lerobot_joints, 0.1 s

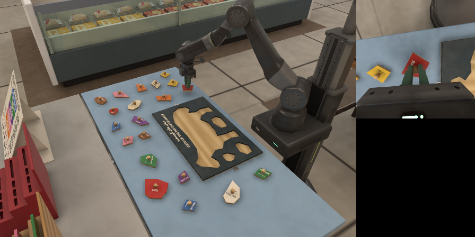R joints 54 50 74 0 56 -52, 337 -501 57, 0 0 -100, 4 100 0, 13. Torso joints 430. Base. Camera 1024 684 945, -36 -68 -64, -88 47 -1
{"j1.pos": 54.3, "j2.pos": 49.9, "j3.pos": 74.3, "j4.pos": -0.2, "j5.pos": 55.8, "j6.pos": -52.0, "grip.pos": 12, "t1.pos": 430.0, "forward.pos": 0.0, "left.pos": 0.0, "turn_left.pos": 0.0}

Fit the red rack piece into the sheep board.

{"j1.pos": 50.2, "j2.pos": 45.3, "j3.pos": 78.8, "j4.pos": -0.2, "j5.pos": 56.0, "j6.pos": -40.9, "grip.pos": 0, "t1.pos": 430.0, "forward.pos": 0.0, "left.pos": 0.0, "turn_left.pos": 0.0}
